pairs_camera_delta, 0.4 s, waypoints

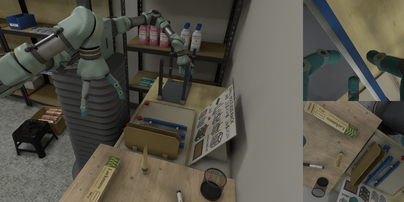R -184 -9 647, -3 82 57, 26 -54 80, 142, tips 0 -82 147, 71 41 147, -71 41 147. L 261 -194 1385, 34 84 43, 88 -12 -45, 46, tips 0 30 147, 27 -16 146, -27 -15 146. Base. Camera 781, 3 -82 -57

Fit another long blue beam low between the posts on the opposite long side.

R: position x=-1 y=+0 z=+0 thumb thumb_x=+0 thumb_y=+0 thumb_z=+0 | L: position x=-7 y=-127 z=-82 rotation rx=+0.0 ry=+0.0 rz=+0.1 grip=-1 thumb thumb_x=+0 thumb_y=+0 thumb_z=+0 index index_x=+0 index_y=+0 index_z=+0 middle middle_x=+0 middle_y=+0 middle_z=+0 | base forward=+0 left=+0 turn_left=+0.0
